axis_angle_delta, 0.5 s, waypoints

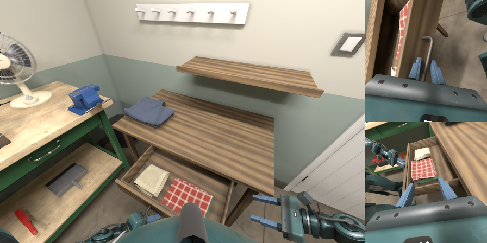R 292 -239 843, 37 80 -47, 91 -42 -1, 60. L 274 125 685, 47 -63 -61, -62 26 -74, 25. Base. Head 3 40. Camera 114 4 1371, 76 4 -64, 5 -100 0

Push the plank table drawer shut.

right position: 0.0 0.0 0.0; rotation: -0.80 0.54 0.26 0.6
left position: 0.4 -0.3 0.0; rotation: 0.02 0.91 0.42 0.1; gripper: 0.0
base: 0.0 0.0 0.0
head: 0.1 0.7
